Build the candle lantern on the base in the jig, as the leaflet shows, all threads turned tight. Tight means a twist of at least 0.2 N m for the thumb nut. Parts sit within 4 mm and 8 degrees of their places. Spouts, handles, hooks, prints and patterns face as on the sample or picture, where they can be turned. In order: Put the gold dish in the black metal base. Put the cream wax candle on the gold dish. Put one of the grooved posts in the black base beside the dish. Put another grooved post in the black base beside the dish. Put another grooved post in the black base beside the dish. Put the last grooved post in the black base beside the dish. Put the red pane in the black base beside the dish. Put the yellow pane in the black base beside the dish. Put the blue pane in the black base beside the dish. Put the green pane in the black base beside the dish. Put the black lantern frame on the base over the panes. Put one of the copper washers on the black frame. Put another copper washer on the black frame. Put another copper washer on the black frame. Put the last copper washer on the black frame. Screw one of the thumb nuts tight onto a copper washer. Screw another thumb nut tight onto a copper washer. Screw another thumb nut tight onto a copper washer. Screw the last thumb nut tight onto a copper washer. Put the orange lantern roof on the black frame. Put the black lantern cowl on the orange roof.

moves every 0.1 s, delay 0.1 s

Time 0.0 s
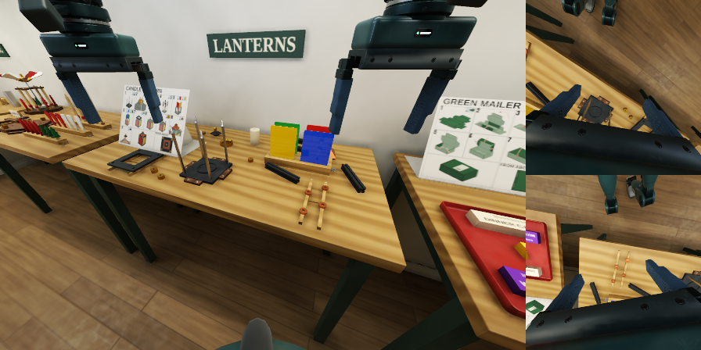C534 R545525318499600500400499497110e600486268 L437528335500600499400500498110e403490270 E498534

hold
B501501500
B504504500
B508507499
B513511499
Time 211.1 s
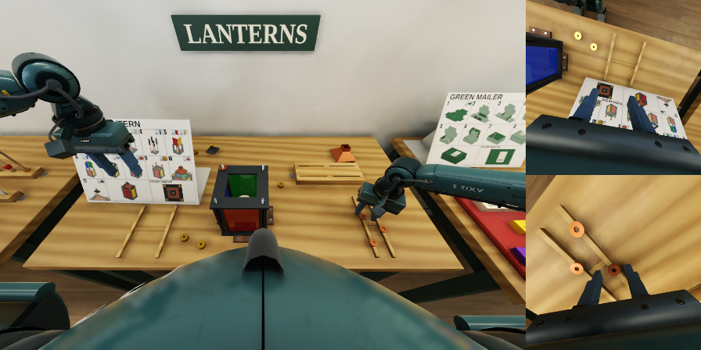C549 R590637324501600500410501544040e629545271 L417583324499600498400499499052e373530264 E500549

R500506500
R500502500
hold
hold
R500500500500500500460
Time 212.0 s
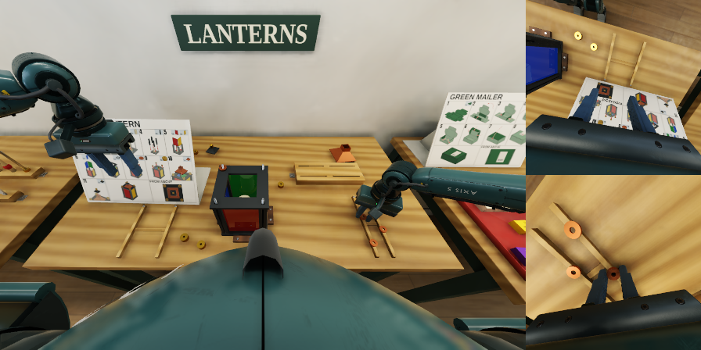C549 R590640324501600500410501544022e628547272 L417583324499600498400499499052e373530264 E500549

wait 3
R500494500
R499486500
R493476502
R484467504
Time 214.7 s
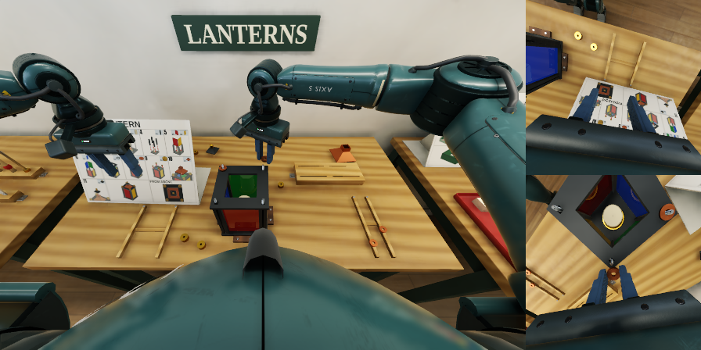C549 R504591345500600500414500551022e571530313 L417583324499600498400499499052e373530264 E500549

hold
R499501498
R498502496
R498503495
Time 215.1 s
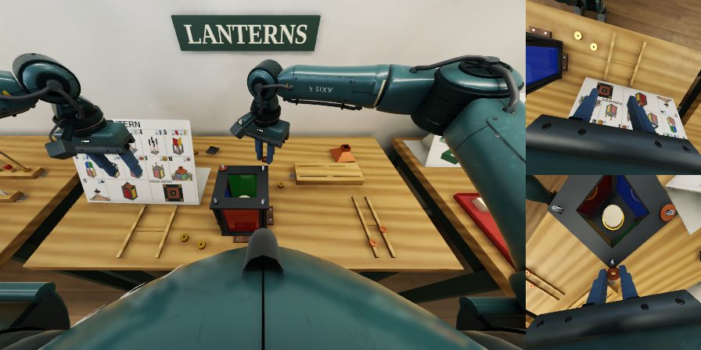C549 R504591345500600501414500551022e572530313 L417583324499600498400499499052e373530264 E500549

R498503495
R498502496
R498502496
R498503497
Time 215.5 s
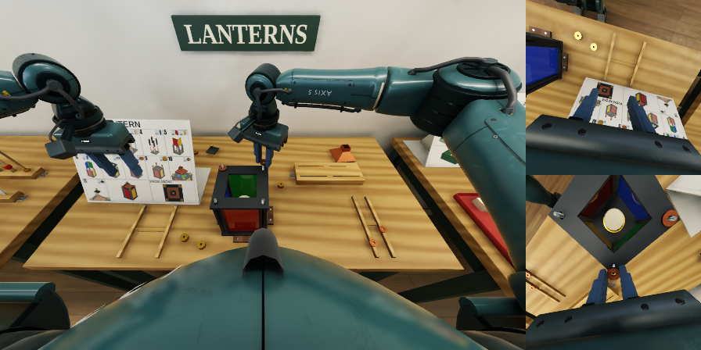C549 R503592343500600501414500551022e572531313 L417583324499600498400499499052e373530264 E500549

R499505499
R500506500
R500505500
R500505500
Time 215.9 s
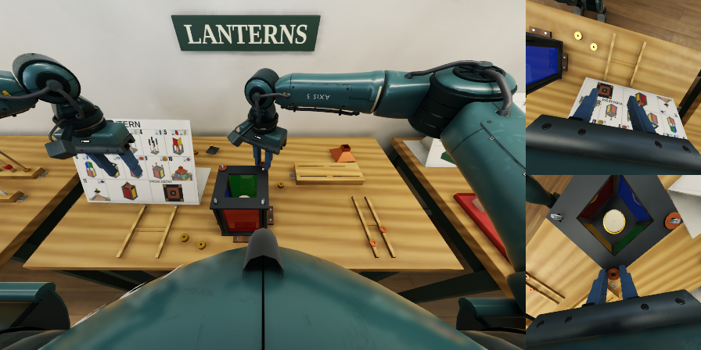C549 R503594342500600500414500551022e571532313 L417583324499600498400499499052e373530264 E500549

R500505500
R500505500
R500505500
R500505500
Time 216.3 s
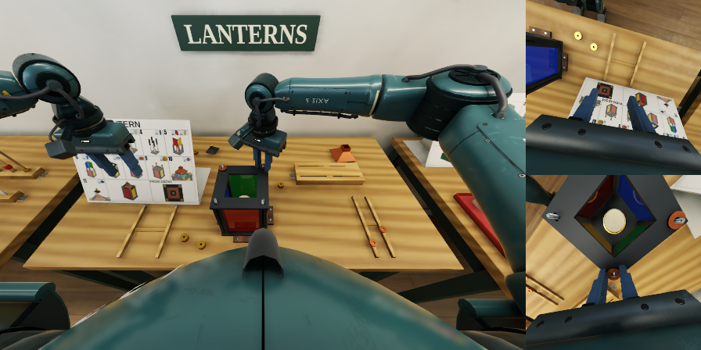C549 R503596342500600500414500551022e571533313 L417583324499600498400499499052e373530264 E500549

R500505500
R500504500
hold
hold
R500502500500500500516
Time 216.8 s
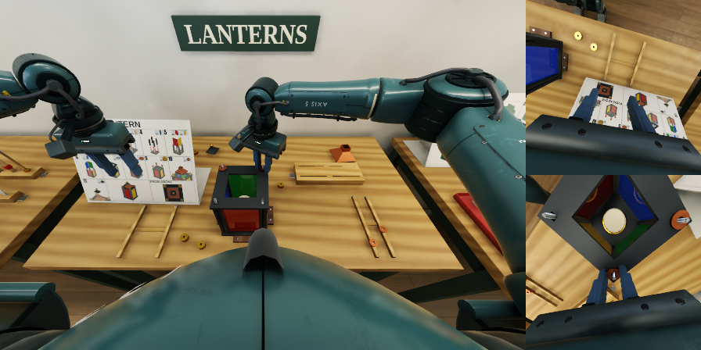C549 R503598342500600501414500551022e571534313 L417583324499600498400499499052e373530264 E500549

hold
R501502499
hold
hold
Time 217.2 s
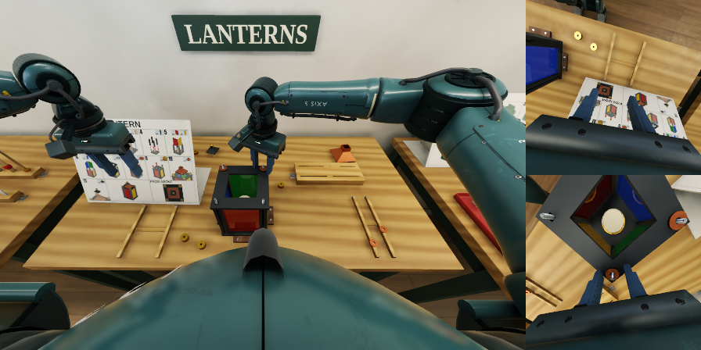C549 R503598342500600501414500551037e571534313 L417583324499600498400499499052e373530264 E500549

hold
R501495499500500500503e499494500
R501487499
R503478500
R509477498
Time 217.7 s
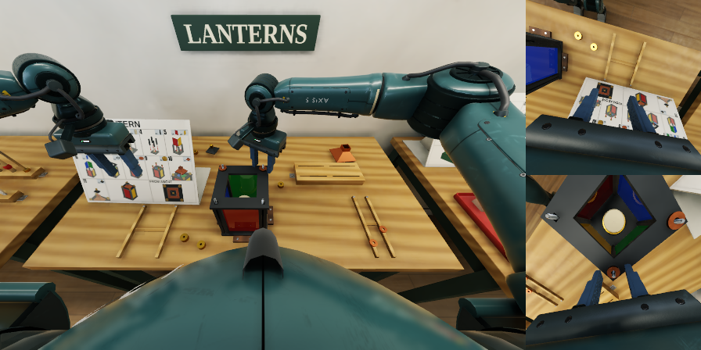C549 R503596342500600501414499551040e571531313 L417583324499600498400499499052e373530264 E500549

R524488493
R540503488500499500500
R549515486
R553522485
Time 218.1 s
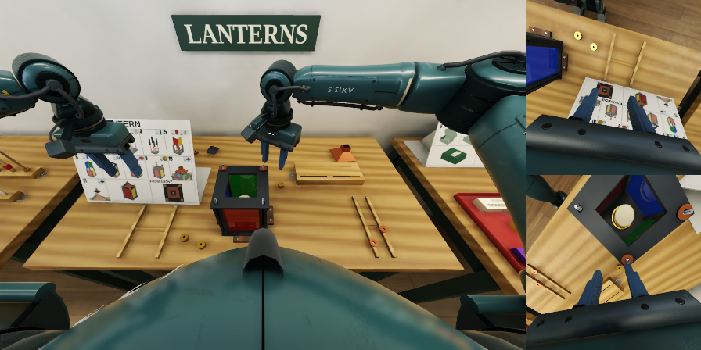C549 R513590339500600501413499550040e582529310 L417583324499600498400499499052e373530264 E500549

R553525484499499500500
R553526484e545508474
R553526484500498499500
R553526484
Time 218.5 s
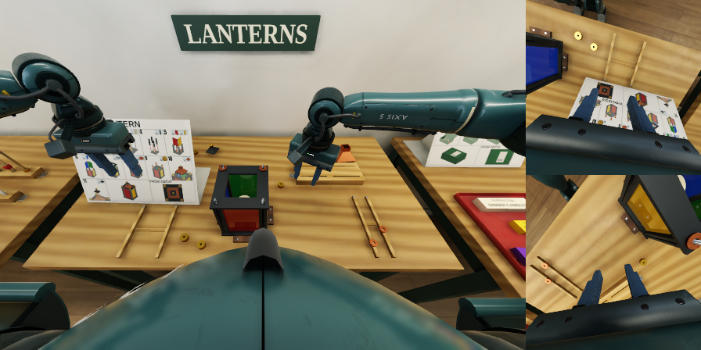C549 R536601332499600501413499549040e603533300 L417583324499600498400499499052e373530264 E500549

R553526484500499500500
R553527485499499500500
R552526485
R553526484500499499500
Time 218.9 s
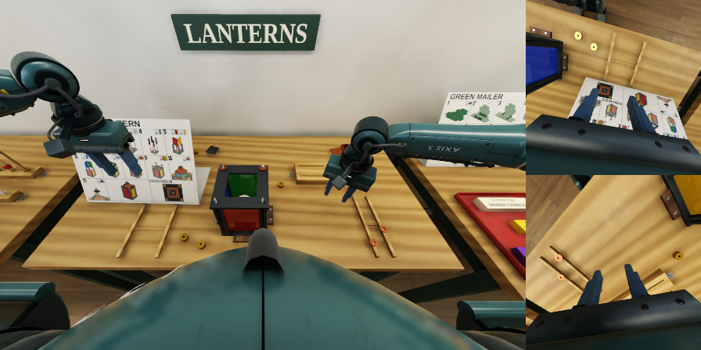C549 R560612325500600500412499547040e620538285 L417583324499600498400499499052e373530264 E500549

R553526484500498499500
R553526484e519502462
R552525485500499500500
R550524486
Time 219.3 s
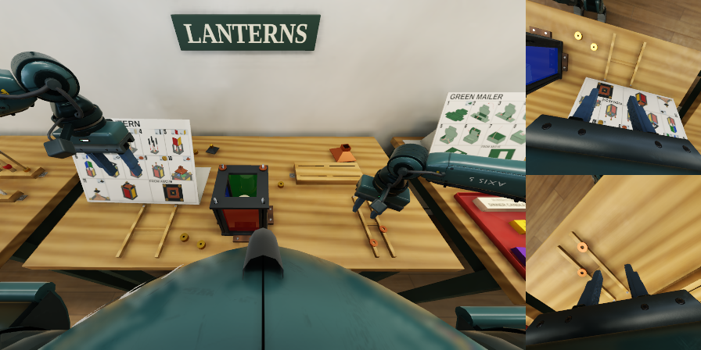C549 R583624318500600500411500545040e631541267 L417583324499600498400499499052e373530264 E500549

R541520488
R529514492500499499500
R515507496
hold
